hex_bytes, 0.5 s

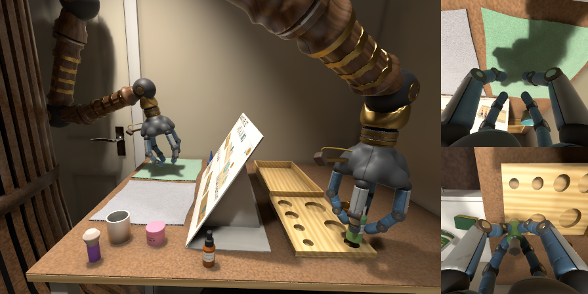R 317 273 409, 0 100 0, 70 0 72, 25, tips 0 -22 178, 22 0 178, 0 22 178, -22 0 178. L -206 284 822, 27 96 3, -74 19 64, 52, tips 0 36 179, 36 0 179, 0 -36 179, -35 0 179. Base. Camera 349, 1 27 96, 100 -4 0

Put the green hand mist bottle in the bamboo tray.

81C7E982D800800800F2B8008008008008008008008008008008008008088007F9800800800BBA8008008008008008008008008008008008007FA7FE7FE
